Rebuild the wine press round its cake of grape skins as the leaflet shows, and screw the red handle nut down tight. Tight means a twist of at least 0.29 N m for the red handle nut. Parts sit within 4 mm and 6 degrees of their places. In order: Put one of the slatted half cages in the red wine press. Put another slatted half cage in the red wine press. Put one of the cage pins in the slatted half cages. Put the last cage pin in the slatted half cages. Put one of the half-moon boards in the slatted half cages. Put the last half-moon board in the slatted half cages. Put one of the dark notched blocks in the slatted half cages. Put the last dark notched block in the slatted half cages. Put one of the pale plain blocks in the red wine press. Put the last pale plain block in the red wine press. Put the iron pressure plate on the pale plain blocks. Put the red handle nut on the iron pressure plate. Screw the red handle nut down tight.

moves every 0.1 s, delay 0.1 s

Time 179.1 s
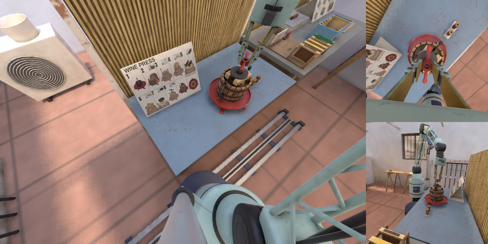C564 R581598384500600500591500459035e566447288 E531564

hold
hold
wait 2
R500503500
R500506500500500501500
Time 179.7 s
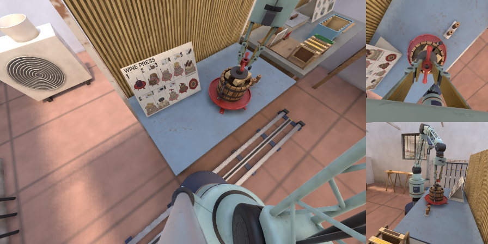C564 R581598384500600500591500459035e566447289 E531564

R500507500
R501506500500501500500
R500504500500503500500
R500501500500508500500
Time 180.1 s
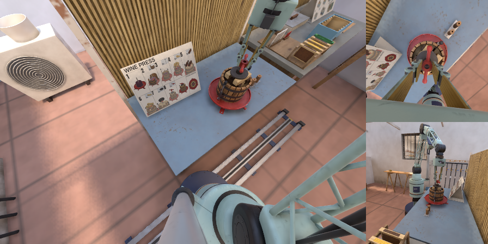C564 R581601384500600500591500458035e567448290 E531564

R500501500500517500500
R500501500500527500500
R500501500500535500500
R500501500500539500500
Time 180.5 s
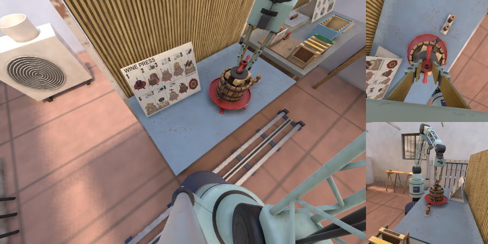C564 R581601384499600500574500433035e567448290 E531564

R500501500500541500500
R500501500500541500500
R500501500500541500500
R500501500500541500500
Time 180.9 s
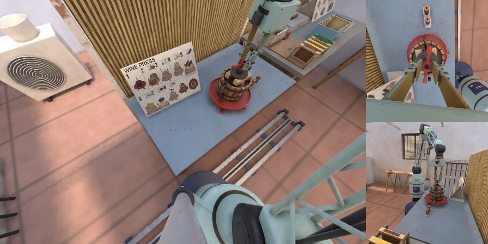C564 R581601384499600500529500404035e567448290 E531564

R500501500500540500500
R500501500500539500500
R500501500500539500500
R500501500500537500500
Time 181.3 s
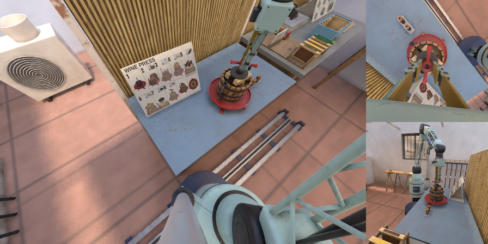C564 R581601384499600500461500408035e567447290 E531564

R500501500500533500500
R500501500500527500500
R500501500500519500500
R500501500500512500500
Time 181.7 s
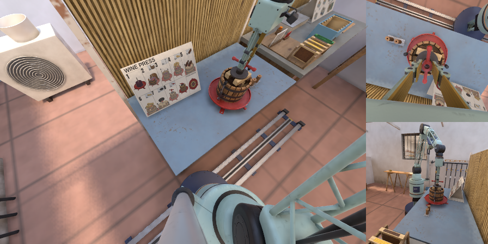C564 R581601384500600501424500435035e567447289 E531564

R500501500500507500500
hold
hold
R500499500500500500500
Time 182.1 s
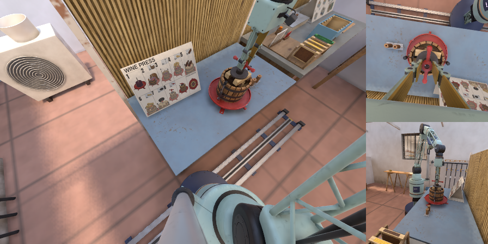C564 R581601384500600501418500442035e567447289 E531564

hold
hold
hold
R500500500500500500517
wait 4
